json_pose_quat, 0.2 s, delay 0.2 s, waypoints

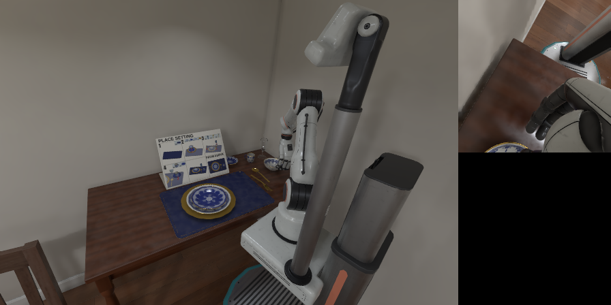R 423 -446 89, 46 -20 -86, -80 33 -50, 26, tips 21 43 177, 30 90 178, 6 90 178, -17 91 173, -39 94 155. Base. Camera -213 643 770, 65 -61 -46, -67 -74 4
{"arm": {"position": [0.423, -0.446, 0.089], "rotation": [0.142, -0.537, 0.802, -0.218], "gripper": 0.026, "thumb": [0.021, 0.043, 0.177], "index": [0.030, 0.090, 0.178], "middle": [0.006, 0.090, 0.178], "ring": [-0.017, 0.091, 0.173], "little": [-0.039, 0.094, 0.155]}, "base": [0.000, 0.000, 0.000]}

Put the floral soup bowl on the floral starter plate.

{"arm": {"position": [0.422, -0.449, 0.087], "rotation": [0.151, -0.568, 0.781, -0.212], "thumb": [0.022, 0.043, 0.176]}}
